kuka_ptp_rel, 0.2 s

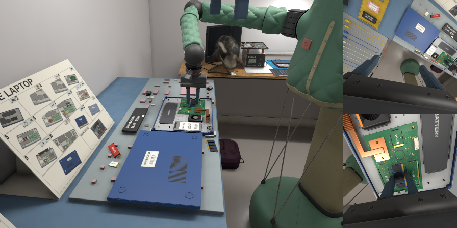R joints 99 36 -110 117 90 -74 7, 654 -65 40, 0 0 -100, 96 -29 0, 29. L joints 121 61 -96 94 -74 109 -145, 740 462 445, 0 0 -100, 0 -100 0, 110. Torso joints 647. Base. Camera 921 911 467, -15 -89 -44, -98 18 -1

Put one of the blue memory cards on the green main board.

R: GRIP(43.8)
